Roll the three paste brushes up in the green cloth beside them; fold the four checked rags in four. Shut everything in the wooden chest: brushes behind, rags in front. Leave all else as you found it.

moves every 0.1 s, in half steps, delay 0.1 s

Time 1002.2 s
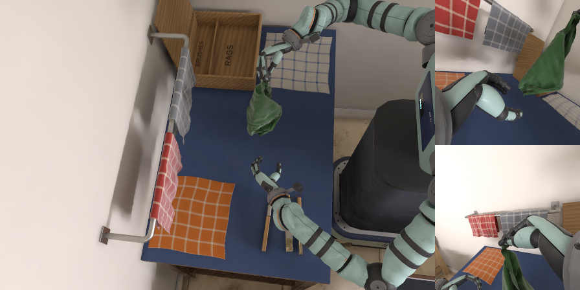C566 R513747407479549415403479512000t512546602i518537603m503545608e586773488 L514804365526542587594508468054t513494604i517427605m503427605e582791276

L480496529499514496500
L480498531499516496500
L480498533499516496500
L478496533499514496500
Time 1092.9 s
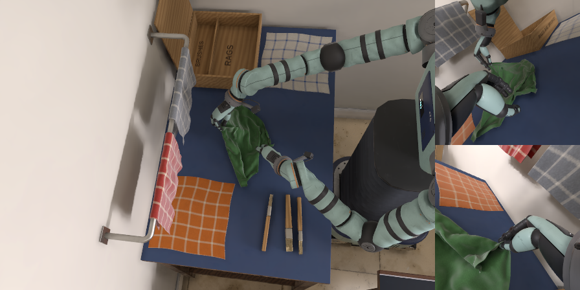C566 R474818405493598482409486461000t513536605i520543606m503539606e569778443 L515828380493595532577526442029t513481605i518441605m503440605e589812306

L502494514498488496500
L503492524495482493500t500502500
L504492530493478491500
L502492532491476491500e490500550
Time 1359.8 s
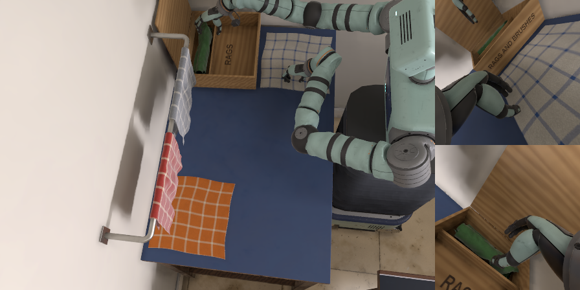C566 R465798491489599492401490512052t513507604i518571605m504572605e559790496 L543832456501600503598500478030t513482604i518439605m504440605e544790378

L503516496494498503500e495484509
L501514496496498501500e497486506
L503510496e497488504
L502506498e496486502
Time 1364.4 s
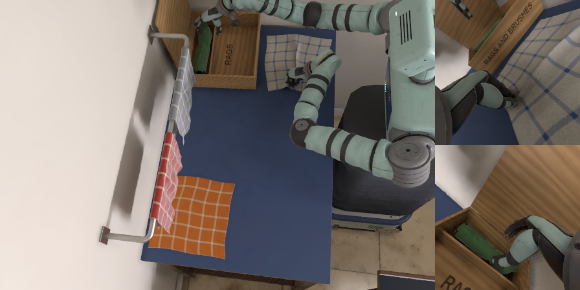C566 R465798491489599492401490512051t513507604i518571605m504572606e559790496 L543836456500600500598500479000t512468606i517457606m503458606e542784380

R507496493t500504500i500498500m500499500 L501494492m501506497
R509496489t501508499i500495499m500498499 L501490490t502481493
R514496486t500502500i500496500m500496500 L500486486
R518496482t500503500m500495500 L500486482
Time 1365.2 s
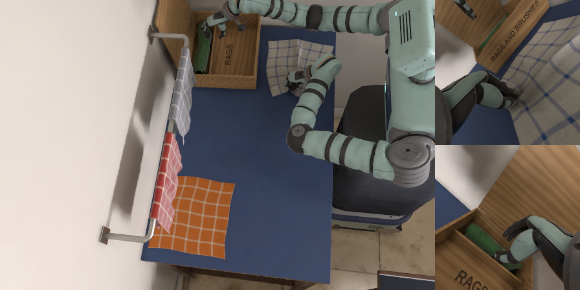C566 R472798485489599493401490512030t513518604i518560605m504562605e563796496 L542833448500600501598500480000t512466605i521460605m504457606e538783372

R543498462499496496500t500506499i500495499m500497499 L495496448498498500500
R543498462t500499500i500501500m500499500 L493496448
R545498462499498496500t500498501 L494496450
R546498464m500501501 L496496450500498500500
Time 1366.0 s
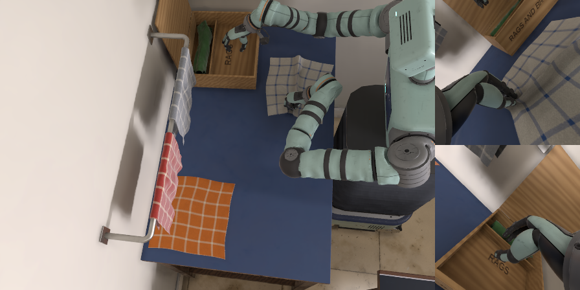C566 R491799470492599493401493510030t513518605i518561605m504561605e569805495 L540832426500600500598500482000t512466605i521460605m504457606e532782352

R545504460499498496500 L494496450
R545510462 L494498450
R543514462e512522484 L494498452
R543518462501498496500e514524482 L494498452500498500500
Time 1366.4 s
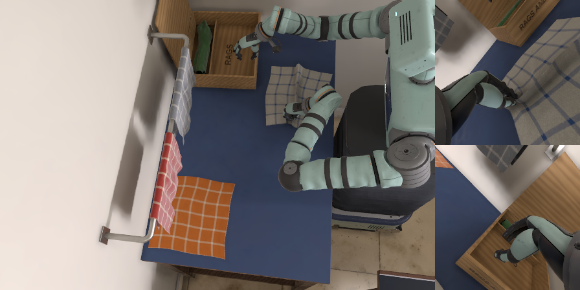C566 R501801462494600494401494509030t513518605i518561605m504561606e572810493 L538832415500600501598500482000t512466605i521460605m504457606e532782341

R543520460 L492498453
R541520460 L492498453
R541520460 L494498452
R543520462499498496500 L494498452502498498500
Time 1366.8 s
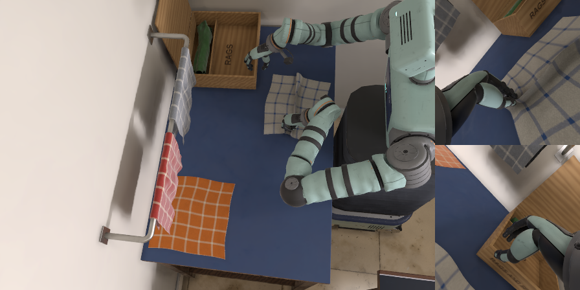C566 R510806453495600494400496508030t513518605i518561605m504561606e576815490 L536832405500600501599500483000t512466605i521460605m504457606e533781330

R543520462 L492498455
R543520462 L492496455
R544520464500498498500 L492498453
R544520464 L492498453
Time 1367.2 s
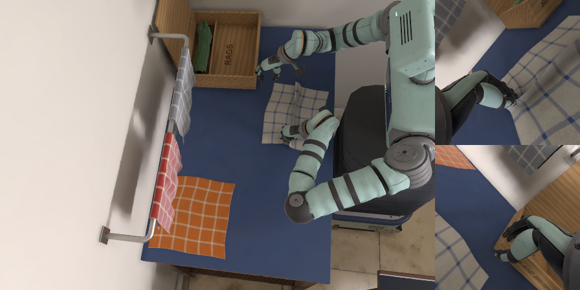C566 R519811445497600494400497507030t513518605i518561605m504561606e580819487 L534832394501600502599500484000t512466605i521460605m504457606e536779317

R542520462499500496500 L492498455
R542520462 L492498455e518480449
R542520462502498498500 L492496455502498500500e522478449
R542518464 L492496457e524480451
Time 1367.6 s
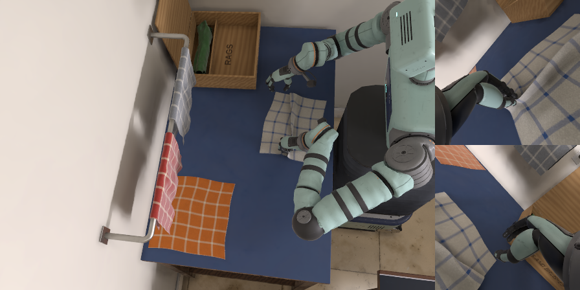C566 R529817437498600494400499507030t513518605i518561605m504561606e584824482 L532833384501600502599500484000t512466605i521460605m504457606e541775306

R536516469500498498500 L495498460
R502496500500500500500 L504496514
R502496500
hold
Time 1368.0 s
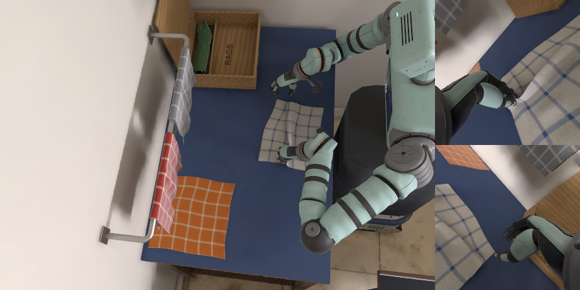C566 R530817435498600495400499506030t513518605i518561605m504561606e585824481 L531832382501600503599500484000t512466605i521460605m504457606e541775305

L502498500
hold
R502498502
R502500502e506488513 L502500502e504496499
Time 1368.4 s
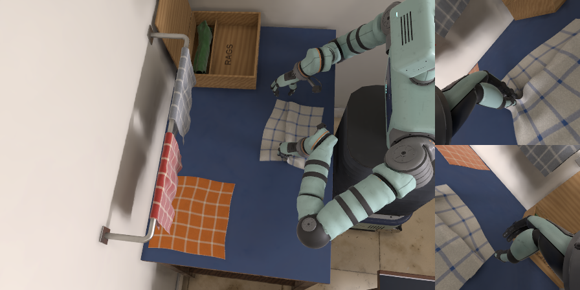C566 R530818435498600495400499506030t513518605i518561605m504561606e585824482 L531832382501600503599500485000t512466605i521460605m504457606e541775304

Re511474523 Le510490501
Re517462526 Le514484500
Re520458528 Le516482500
Re519458526 Le516482502
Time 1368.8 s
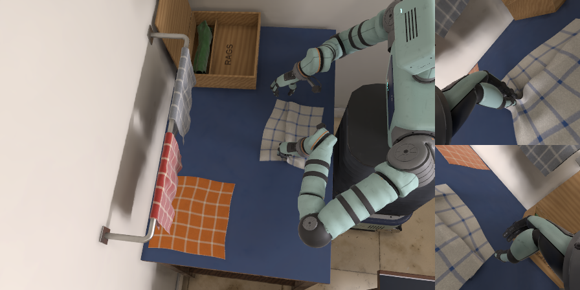C566 R530818435498600495400499506030t513518605i518561605m504561606e588817487 L531832382501600503599500485000t512466605i521460605m504457606e544772305

R502498500e517462520 L502498500e514482502
R502496500e512472513 L500496500e510486501
R502496500e507484507 Le506492499
Re502496502
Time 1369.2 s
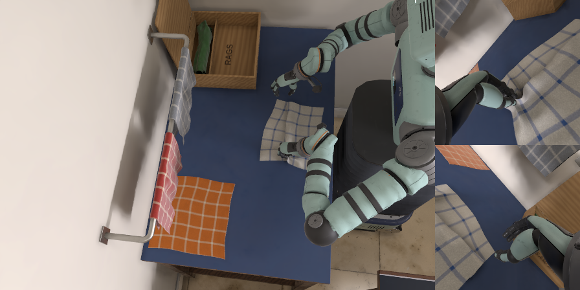C566 R530818435498600495400499506030t513518605i518561605m504561606e591811489 L531832382501600503599500485000t512466605i521460605m504457606e546769305

hold
hold
hold
hold
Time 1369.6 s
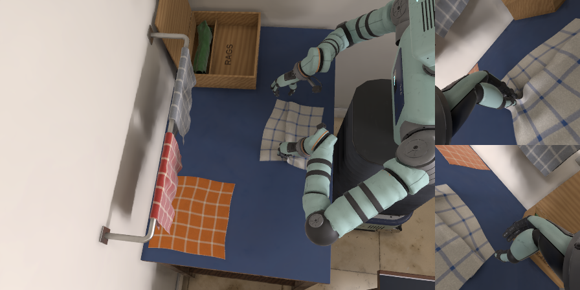C566 R530817435498600495400499506030t513518605i518561605m504561606e591811489 L531832382501600503599500485000t512466605i521460605m504457606e546769305

R502496502 L502496502
R501498506 L501496506 B499502500
R499498510 L499496510 B499504500
R500496512 L500496512 B498506500
R498496514 L498498514 B497509500
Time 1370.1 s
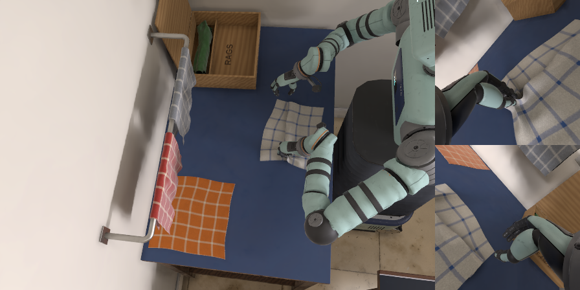C566 R530818436498600495400499506030t513518605i518561605m504561606e592810490 L531832382501600503599499485000t512466605i521460605m504457606e545769305

R498496518 L498498518 B496511499
R497496521 L499496520 B496512499
R497496525 L497496525 B496512500
R495498527 L495498527 B496513500
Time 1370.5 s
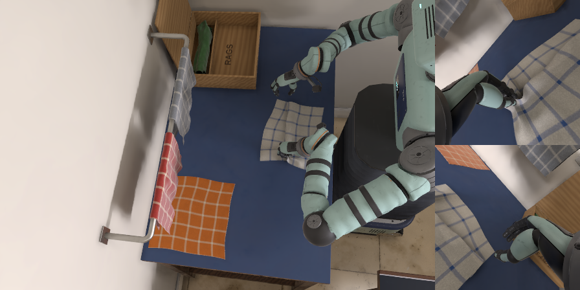C566 R530817435498600495400498506030t513518605i518561605m504561606e595809488 L531832382501600503599499484000t512466605i521460605m504457606e545771305

R496498529 L496496531 B495514499
R496496529 L496496529 B495515499
R498496529 L497496527 B495515499
R497496525 L497496525 B495514499
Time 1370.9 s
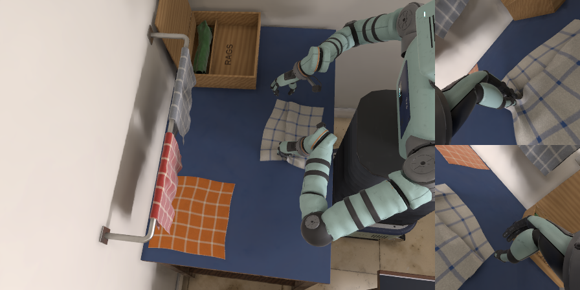C566 R530817435498600495400499506030t513518605i518561605m504561606e599807487 L531832382501600503599499484000t512466605i521460605m504457606e544773305

R495498525 L497498525e491500525 B496513500
R495498525 L497498525e491498525 B496512500
R497498521 L497496523 B496510499
R500496516500498500500 L498496516 B497508499
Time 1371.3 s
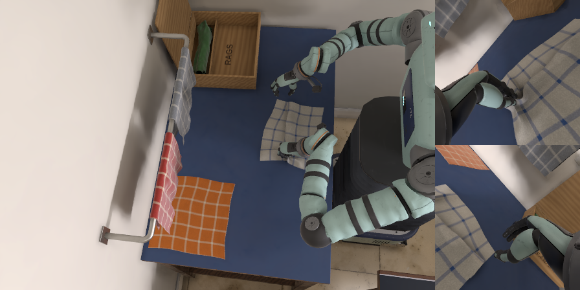C566 R530818435498600495400499506030t513518605i518561605m504561606e602806485 L531833382501600503599499484000t512466605i521460605m504457606e543773305

R500496514 L502496514 B498507500
R499498510 L501496508 B499505500
L501498504
hold
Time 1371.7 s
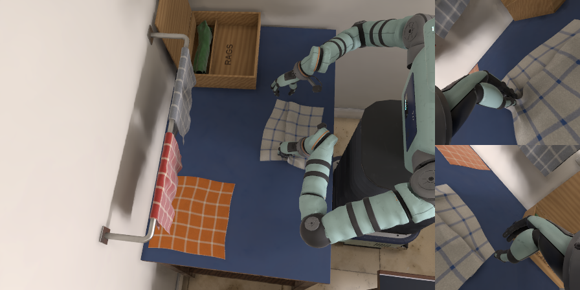C566 R530817435498600495400499506030t513518605i518561605m504561606e603805484 L531832382501600503599500484000t512466605i521460605m504457606e543773304

hold
hold
hold
hold
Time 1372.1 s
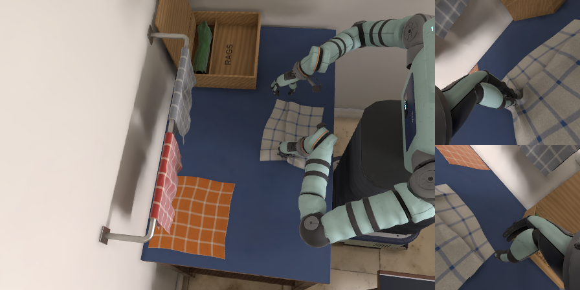C566 R530818435498600495400499506030t513518605i518561605m504561606e603805484 L531832382501600503599500484000t512466605i521460605m504457606e543773305

R502500498499500496500
R503502495501500490500
R505506493502502484500
R505512491501502478500
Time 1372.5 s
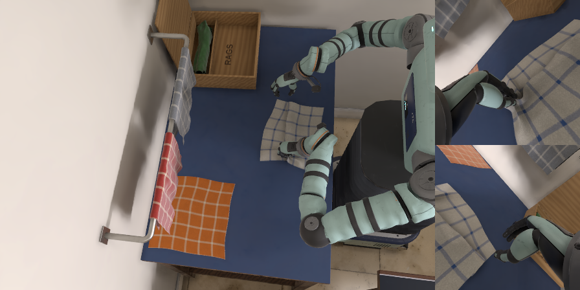C566 R531818435504600495400504506030t513518605i518561605m504561606e600804483 L531832382501600503599500484000t512466605i521460605m504457606e543773305

R505514489500502474500
R507516489500504472500
R507516489500504470500
R506514487500502470500
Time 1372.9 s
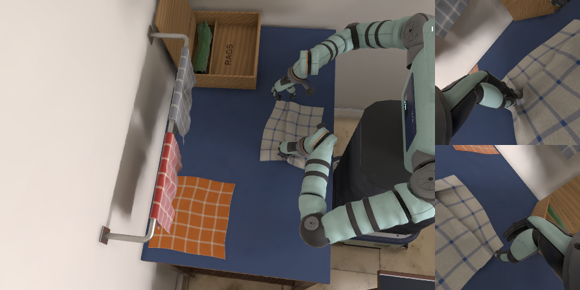C566 R533823432527596495404527509030t513518605i518561605m504561606e594802480 L531832382501600503599500484000t512466605i521460605m504457606e543773305

R505514489500502474500
R505516491501504476500
R507516493499502480500
R507516495500500488500
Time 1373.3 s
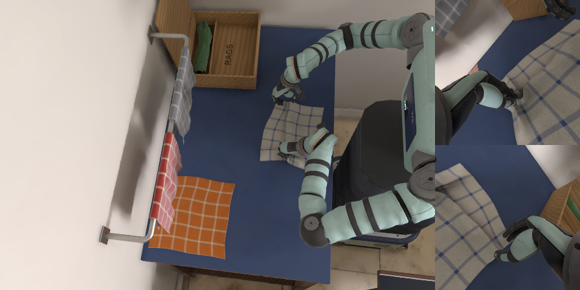C566 R534827430543590494411544511030t513518605i518561605m504561606e588799479 L531832382501600503599500484000t512466605i521460605m504457606e543773305

R508516497e504512487
R506514497
R506514497
R506512499500500500500
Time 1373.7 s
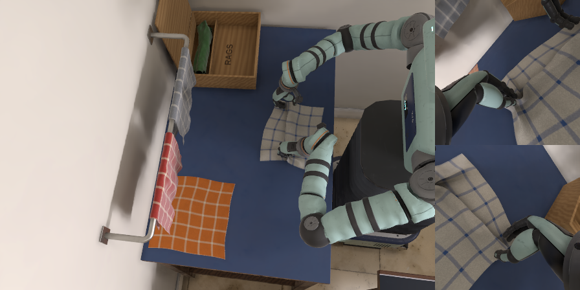C566 R535831430546588495412547511030t513518605i518561605m504561606e590802477 L532832382501600503599500484000t512466605i521460605m504457606e543773304

R504508499
R504506499
hold
hold
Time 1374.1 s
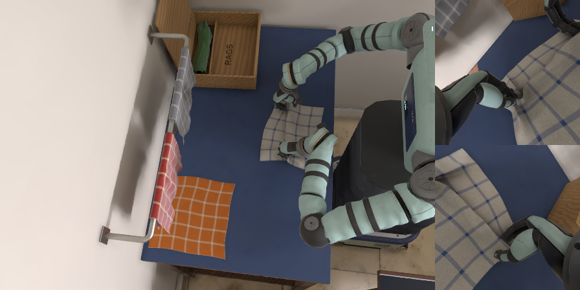C566 R536833430547588495412547511030t513518605i518561605m504561606e591803477 L531832382501600503599500484000t512466605i521460605m504457606e543773304

hold
R504498497t500507500i500496500m500494500
R506500497
R508500499t500506500i500495500m500494500
R508500499t500505500i500495500m500494500
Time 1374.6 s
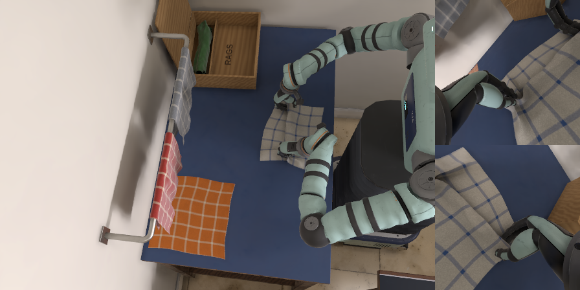C566 R536834430547588495412547511020t513523605i518557605m504556606e591803477 L531832382501600503599500484000t512466605i521460605m504457606e543773304

R508500499t500505500i500496500m500494500
R508498499t500505500i500495500m500494500
R508498499t500505500i500495500m500494500
R508500499t500505500i500495500m500494500
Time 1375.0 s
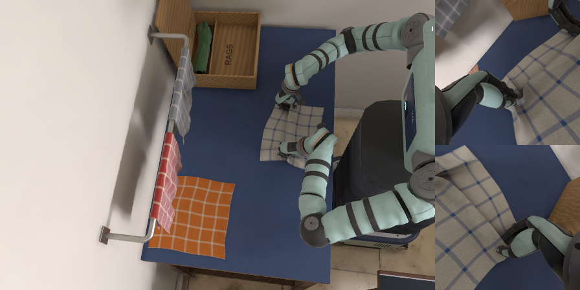C566 R538834430547588495412547511009t513529605i518552605m504549606e592804477 L531832382501600503599500484000t512466605i521460605m504457606e543773304

R508500499t500506500i500495500m500494500
R506500499t500506499i500495500m500494499
Rt500506500i500495500m500494499
R502498498t500506499i500494499m500495499
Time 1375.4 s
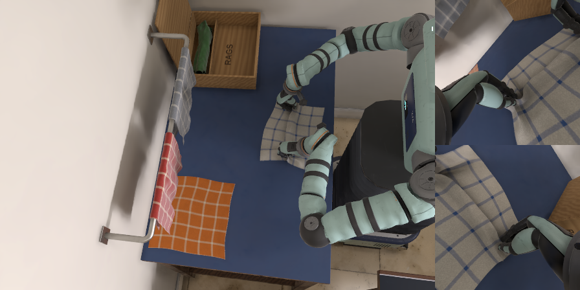C566 R539835430547588495412547511000t513534605i518546606m504543606e593804477 L531832382501600503599500484000t512466605i521460605m504457606e543773304

Rt500507499i500494499
Rt500504499i500493499
hold
Rt500509497i499495498m500495498
